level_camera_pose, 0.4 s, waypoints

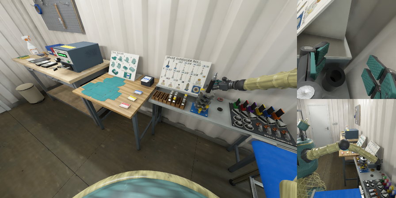R 588 499 798, -50 45 74, 76 -18 62, 78. Base. Camera 615, 0 65 76, 100 0 0
R647625449450545574576482562078 B500500500

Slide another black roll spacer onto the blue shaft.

R646643454438541568574500567078
